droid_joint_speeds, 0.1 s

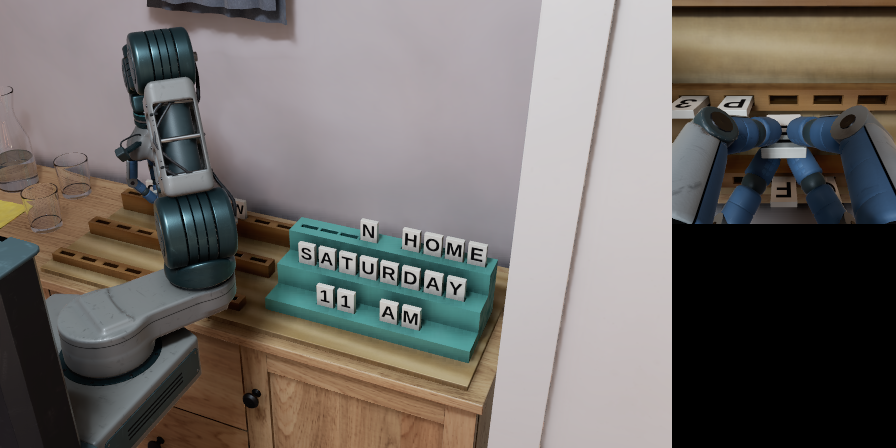R joints 29 -75 24 95 0 60 0, 492 211 147, 1 0 -100, 70 71 1, 14, tips 0 -16 157, 17 0 157, 0 17 157, -18 0 157. Torso joints 582. Base. Camera -654 -722 917, 78 36 -51, 42 -91 -1

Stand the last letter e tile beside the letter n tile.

[0.00, 0.00, 0.00, 0.00, 0.00, 0.00, 0.00, 1.00, 0.000, 0.000, 0.000, 0.000, 0.000, 0.000, 0.000, 0.000, 0.000, 0.000, 0.000, 0.000, 0.000, 0.000, 0.000, 0.00]
